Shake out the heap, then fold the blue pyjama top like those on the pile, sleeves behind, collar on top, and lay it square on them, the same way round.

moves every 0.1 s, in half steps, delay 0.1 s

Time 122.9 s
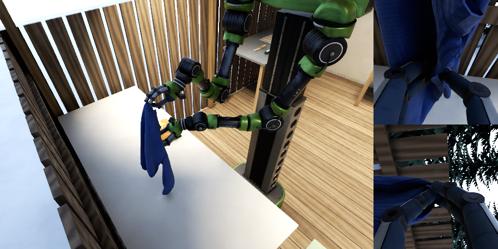C541 R455633439426497432502400502000t500493646i512502647m488505647e535681522 L454697443425524438436500577000t500507646i512494648m488495647e593683465

hold
hold
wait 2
R502500502 L510498492498502498500
R502504502 L521498481493504495500
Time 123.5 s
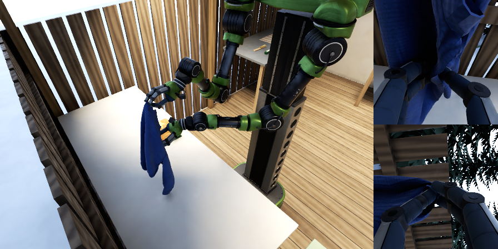C541 R455633439426497432502400502000t500493646i512502647m488505647e535681522 L454697443425524438436500577000t500507646i512494648m488495647e593683465

R502510500 L532498467486508493500
R502514500 L541498454479510490500
R502516498500500500500 L549500444475514489500
R502518498 L554498437473516487500
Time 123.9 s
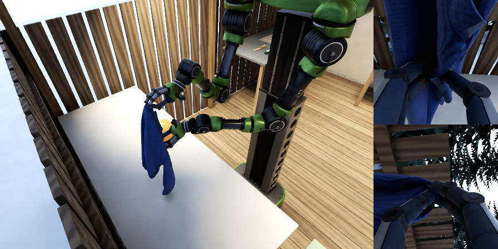C541 R455635439426497432502400502000t500494646i512502647m488505647e535681523 L458697438424522439439508579000t500507646i512494648m488495647e597685464

R500520498 L556500435470516486500
R500522498502500498500 L555498433470516486500
R500522500 L553498433468516486500
R500520500 L552498436468516484500
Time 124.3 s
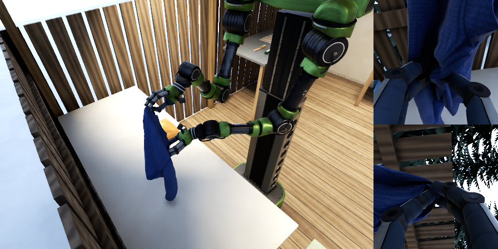C541 R455638439426498432502400502000t500494646i512502647m488505647e536682524 L466697428420519443448525581000t500507646i512494648m488495647e604687462

R500520500500500498500 L550492436468514484500
R500518498499500496500 L550488436468512482500
R502518498 L547478435468512482500
R502516498501500494500 L547470435466512483500
